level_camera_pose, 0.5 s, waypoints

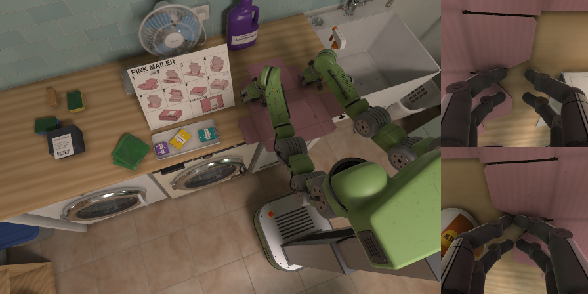R 460 1101 799, 4 95 31, -95 13 -29, 1, tips 19 -9 146, 18 7 146, -18 9 146, -18 -9 146. L 161 1100 692, -22 95 21, -92 -13 -37, 22, tips 18 20 147, 18 -18 146, -18 -20 147, -18 20 147. Base. Camera 2021, 2 93 36, 100 -2 0
R615775450504595531405513471001t500500500i500500500m500500500r500500500 L540775423478595521408487463022t500500500i500500500m500500500r500500500 B500500500

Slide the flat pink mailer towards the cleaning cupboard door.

R615772450504595530405513471036t500485500i500525501m500514500r500486500 L540772423478595522408487463049t500508500i500479502m500491500r500509500
